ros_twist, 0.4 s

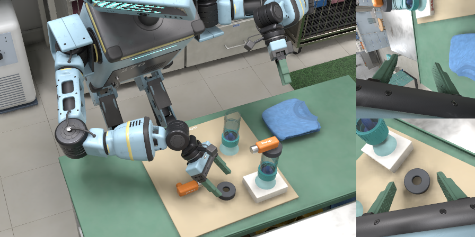R 662 -6 56, 53 46 -72, 66 -75 1, 81. L 538 281 249, 76 -10 -65, -56 40 -72, 68. Base. Camera 1535 -617 1446, -61 32 -73, 46 89 1

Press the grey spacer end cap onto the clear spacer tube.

right_twist: {linear: {x: 0.025, y: 0.022, z: -0.068}, angular: {x: 0.00, y: 0.00, z: 0.00}}
right_gripper: {position: 0.081}
left_twist: {linear: {x: 0.000, y: 0.000, z: 0.000}, angular: {x: 0.00, y: 0.00, z: 0.00}}
left_gripper: {position: 0.068}
cmd_vel: {linear: {x: 0.000, y: 0.000}, angular: {z: 0.000}}
